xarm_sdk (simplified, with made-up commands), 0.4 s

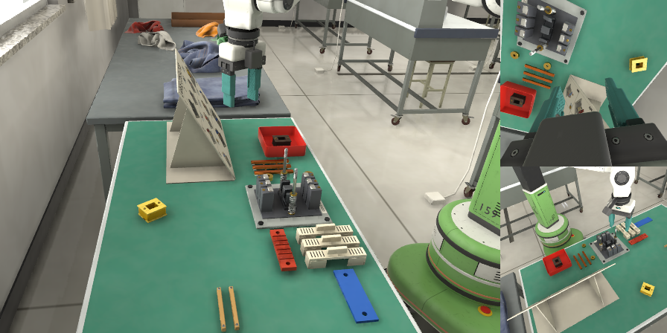R 940 -169 293, 0 0 -100, 98 20 0, 61. Base. Camera 1403 639 639, -46 -74 -49, -86 50 4
arm.set_servo_cartesian([939.9, -168.5, 292.6, -179.9, 0.0, 101.6])
arm.set_gripper_position(548)
base.move(0.0, 0.0, 0.0)

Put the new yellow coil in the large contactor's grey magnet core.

arm.set_servo_cartesian([939.8, -168.5, 292.6, -179.9, 0.0, 101.6])
base.move(36.7, -10.3, 0.0)
